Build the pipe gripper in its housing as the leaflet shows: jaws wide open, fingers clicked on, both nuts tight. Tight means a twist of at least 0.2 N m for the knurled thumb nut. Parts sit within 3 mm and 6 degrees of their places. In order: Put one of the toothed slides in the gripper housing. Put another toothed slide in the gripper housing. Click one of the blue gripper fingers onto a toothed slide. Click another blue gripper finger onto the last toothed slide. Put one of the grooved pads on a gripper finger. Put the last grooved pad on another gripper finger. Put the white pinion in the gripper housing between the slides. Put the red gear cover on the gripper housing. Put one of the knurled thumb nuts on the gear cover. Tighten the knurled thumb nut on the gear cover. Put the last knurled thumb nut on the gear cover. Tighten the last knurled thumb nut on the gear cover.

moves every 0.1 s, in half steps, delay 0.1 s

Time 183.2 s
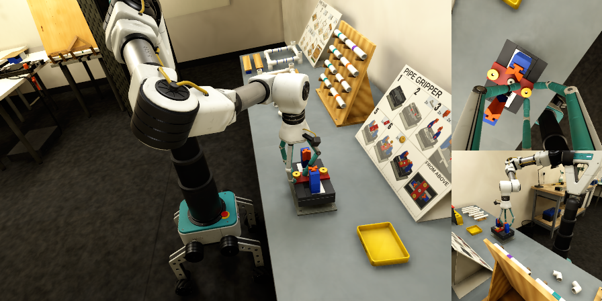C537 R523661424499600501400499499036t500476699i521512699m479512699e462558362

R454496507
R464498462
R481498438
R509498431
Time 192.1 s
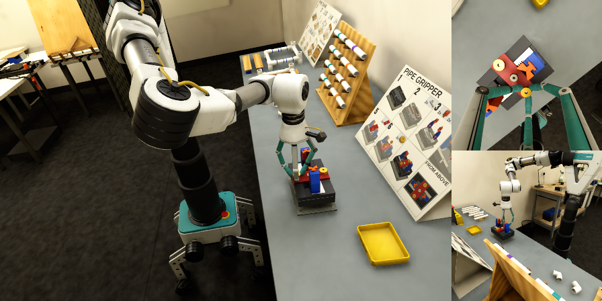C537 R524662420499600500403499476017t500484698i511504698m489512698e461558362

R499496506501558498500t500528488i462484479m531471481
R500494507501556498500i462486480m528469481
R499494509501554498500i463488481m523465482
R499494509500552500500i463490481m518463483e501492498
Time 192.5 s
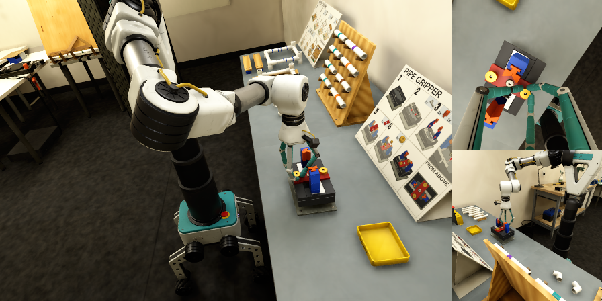C537 R524662419500600500401500513013t500485697i509499697m497515696e460558362

R501494510500546500500t501528489i463492482m516462484e503494499
R503492514501536498500t500525490i468488482m524474484
R503492523501524498500t500525491i470490485m516481489
Rm515480489
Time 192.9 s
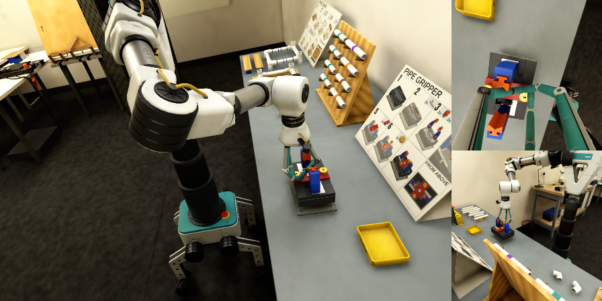C537 R524662418500600500406500534007t500490695i503493693m510506691e461557361

R500492519t500490504i506512506m484497509
Rm485496508
Rt500499501i498509503m487495506
Rt500517495i481500494m501486497
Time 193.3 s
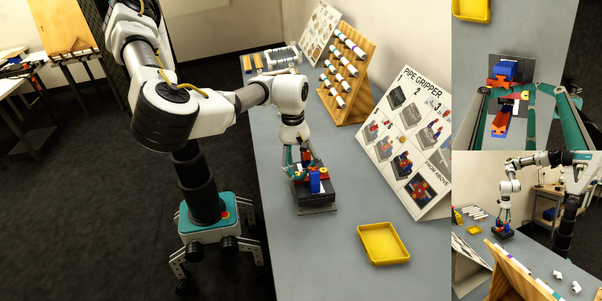C537 R524661419500600499407500538016t500482699i508493697m513506694e461557362

Rt500529488i467492484m514478487
Rt500529487i464490480m519478483
Rt500519492i475496488m508485491
R496496511502500501500t500501499i497511500m483499503
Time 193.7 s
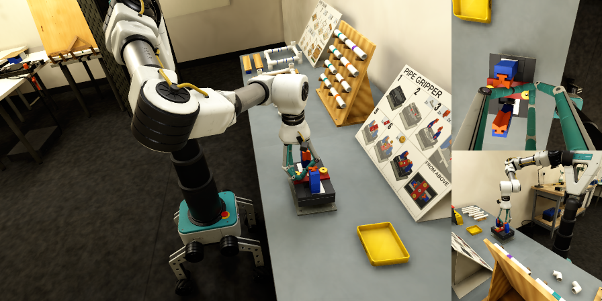C537 R525662419500600499408500538014t500489697i506490695m517504692e461558362

Rt500488502i513520504m465509507
R496496511t500487502i515521505m464510508
Rm461509508
Rm462506508
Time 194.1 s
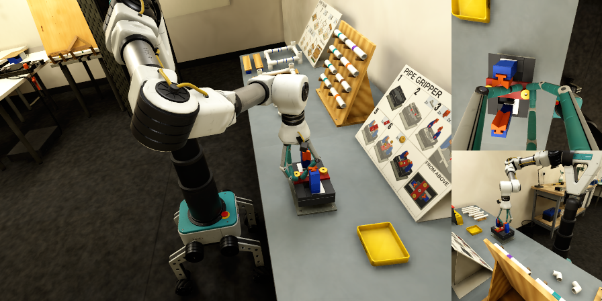C537 R524661419500600500408500538025t500477699i518509699m507512692e461557362

Rm458506508
Rm487499502
Rm505496500
Rm511495499
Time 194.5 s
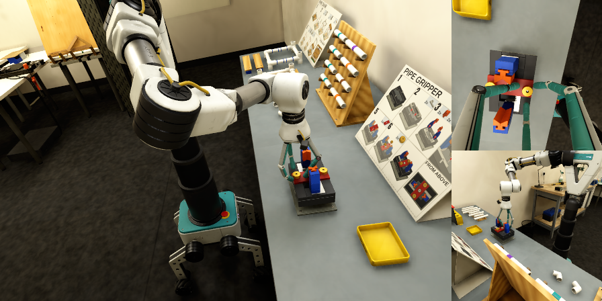C537 R525661421500600500407500538044t500475699i521512699m468516700e461558362

Rm509497499
hold
hold
R499498502500462500500t500504500i497499500m504498500
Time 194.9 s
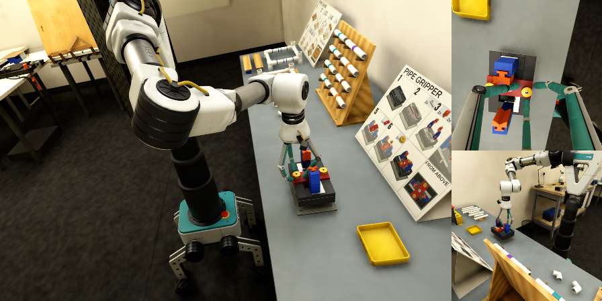C537 R524661420500600500408500538037t500475699i521512699m478512699e461558362

R499498502500422500500t500506499i491496498m509496498
R499498502500394500500t500501500i498499500m501500500
R496498502500392500500t500504500i495497499m505497499
R496496502501412498500t500499501i503501501m498501501
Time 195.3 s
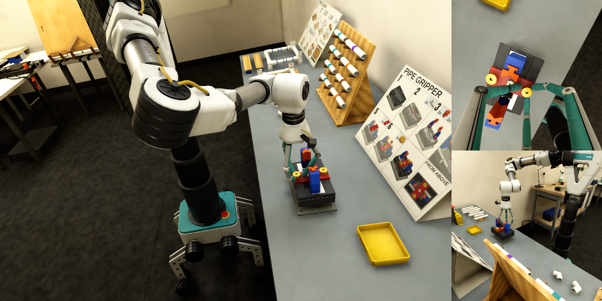C537 R524662420499600500401499489027t500479699i516509699m483510699e462557362

R498496503501438498500m499500501
R499496502501466498500
hold
hold
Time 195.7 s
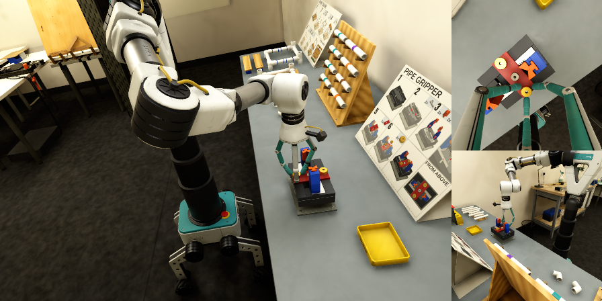C537 R524661420500600501407500462029t500479700i518510699m482510700e461557362

Rt500503500i498499500m503499500
Rt500505500i496498500m505497500
Rt500505500
Rt500501500i496498500m501500500
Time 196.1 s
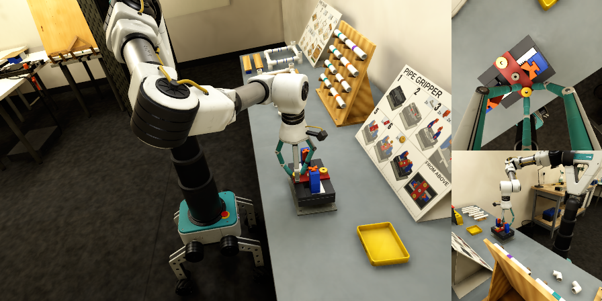C537 R524661420500600501408500462023t500482700i515509699m484509700e461557362

Ri496498500
Rt500502499i499500500m502499499
Rt500512496i488493495m515491494
Rt500520493i479488490m525485489
Rt500521492i477487489m526485488
R497496501498508499500t500520493m525486489
R497496501498520499500
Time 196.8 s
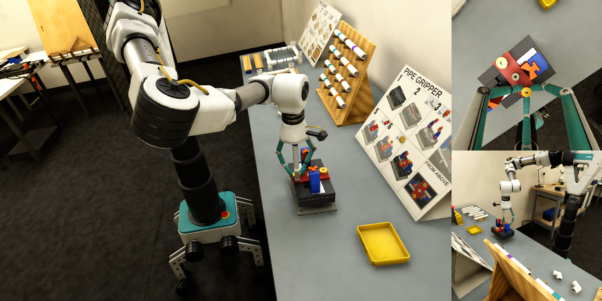C537 R524662420500600501408500462018t500484699i512507699m486508699e461557362

R496496502500534500500
R496496502500544500500m526485489
R498496503500552500500m525484489
R499496502499556502500i476490490m524483489
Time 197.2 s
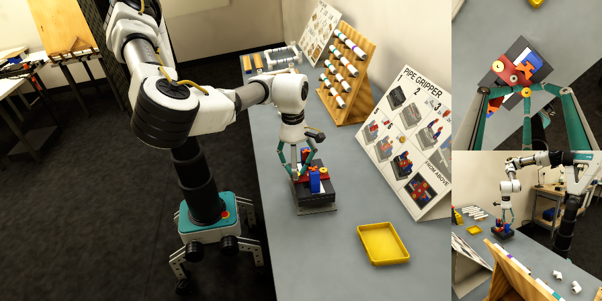C537 R524661420500600501402500481018t500485699i513505698m487510699e461557362

R499496502500556500500i475492490m522482489
R497496501500552500500t500518494i474494490m521480489
R497496501500544500500t500519493i472494489m522477488
R496496502500534500500t500521492i468494487m524473486
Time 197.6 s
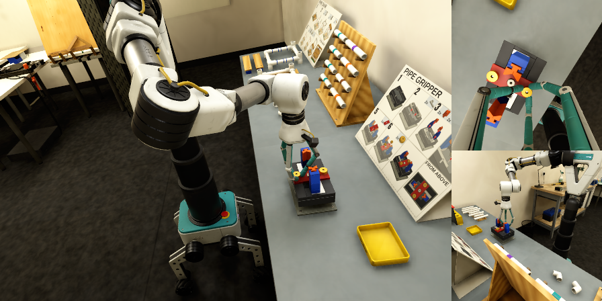C537 R524662420500600501401500512017t500486698i514502698m489512699e461558362

R496496502500522500500t500524490i465494485m526470483
Rt500525490i463494484m527468482
Ri462495484m527467482
R498496503i462496484m526466482
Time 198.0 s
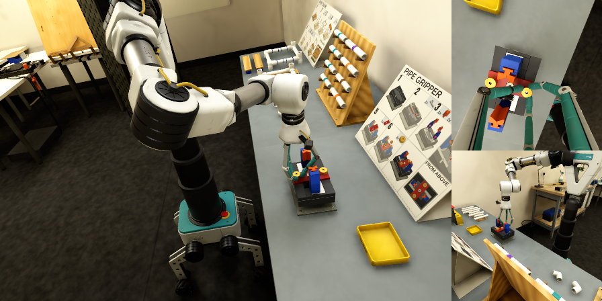C537 R524662420500600501403500524017t500486698i513502698m490513699e461558362

hold
Ri462498484m525465482
R498496503498506499500
R498496503498516499500i461499484m525464482
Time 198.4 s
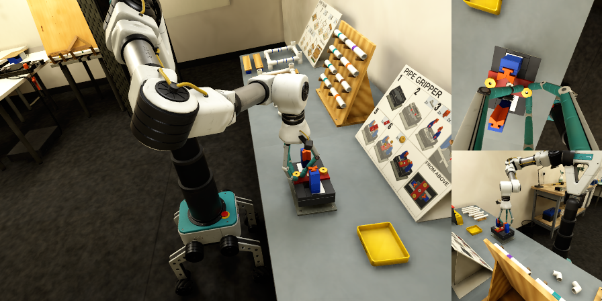C537 R524662420500600501403500525017t500486698i513502698m489512699e461558362

R498496503500524500500
R498496503500526500500t501525490i461500484m524463482
R498496503500522500500
Rt501525490i461502484m524462481
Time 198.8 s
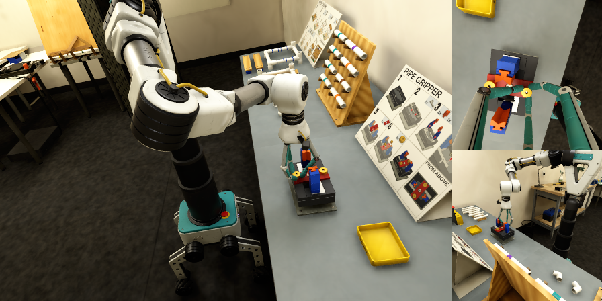C537 R524662420500600500407500536017t500486698i513503698m488512699e461558362

hold
Rt501525490i460503484m524461481
hold
hold
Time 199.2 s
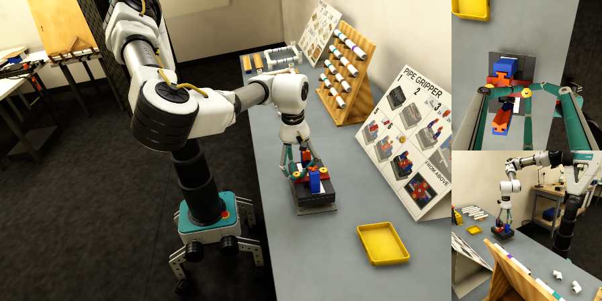C537 R524662420500600500408500539017t500486698i512504698m487511699e461558362

R500496504500492500500t500513496i481497494m516482493
R500496504500482500500t500501500i500499500m501501500
R500496504500476500500t500499500i501500500m500501500
R498498503500474500500t500498500i501501500m499501500
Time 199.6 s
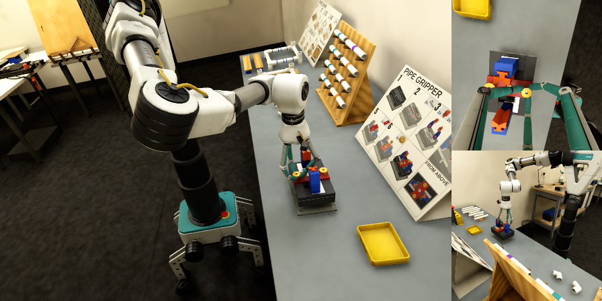C537 R524661420500600500405500531020t500485699i515504699m486512700e461558362

R498498503500480500500t500498499i500501499m498500499
Rt500498499i501502499m498501499
Rt500493500i506506500m494501500
Rt500494501i506508500
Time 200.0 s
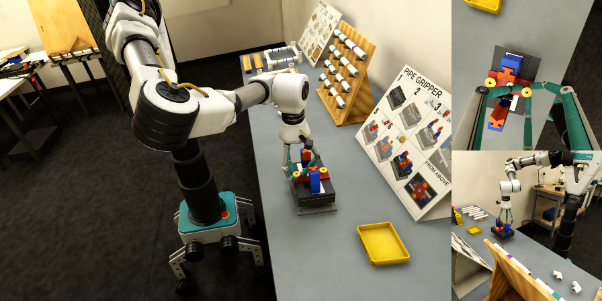C537 R524661420500600501403499523024t500482698i517505698m485513699e461558362

Ri504506501m496500500
Rt500498501i501502501m498499500
R497490501498498499500
R497480501498494499500
